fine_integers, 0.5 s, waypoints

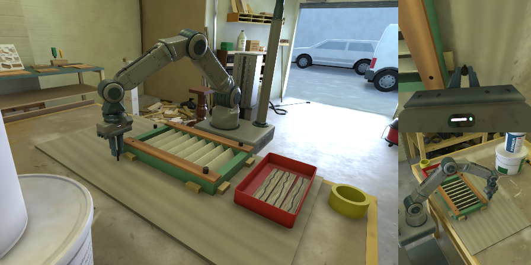R 654 -114 52, 0 0 -100, 100 1 0, 16. Base. Camera 1097 546 463, -76 -52 -40, -58 81 4
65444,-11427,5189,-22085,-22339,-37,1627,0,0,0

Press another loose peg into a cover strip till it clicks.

65318,-11501,9628,-22084,-22339,-38,15,-9,2,-3
